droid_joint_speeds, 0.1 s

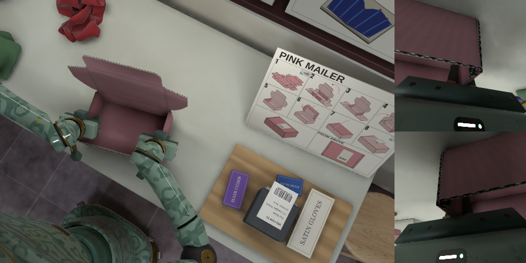R joints 60 31 -68 103 67 -95 78, 540 -104 21, 45 12 -89, -26 97 1, 9. L joints 89 30 -107 116 76 -101 141, 477 127 25, 47 13 -87, -26 96 1, 9. Torso joints 316. Base. Camera 381 -339 1135, 20 14 -97, 51 -86 -1

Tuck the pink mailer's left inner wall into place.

[0.00, 0.00, 0.00, -0.01, 0.00, 0.01, -0.01, 1.00, -0.06, -0.03, 0.00, -0.09, -0.07, 0.06, -0.05, 0.93, -0.001, 0.000, 0.000, 0.00]
